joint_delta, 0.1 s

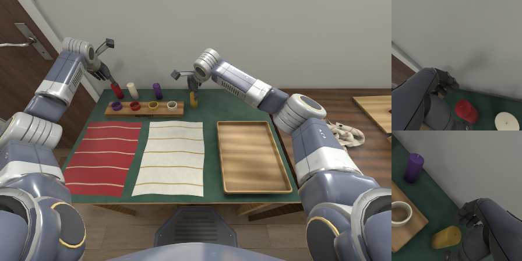R joints 9 77 -75 63 50 -66 37, 648 12 91, 0 0 -100, 96 28 0, 58, tips 15 10 125, 21 83 126, 4 82 125, -12 83 122, -27 83 111. L joints 38 78 -63 44 45 -65 48, 719 412 111, 13 -16 -98, -76 -65 1, 66, tips 15 -6 125, 21 -87 126, 4 -87 125, -12 -88 122, -28 -89 109. Torso joints 466. Base. Head 0 55. Camera 107 1 557, 57 0 -82, 0 -100 0

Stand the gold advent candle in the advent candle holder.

R500477493495483520503492t500504500i500495500m500495500r500495500l500503498 L500500500500500500500501t500500500i500500500m500500500r500500500l500500499 B500500500
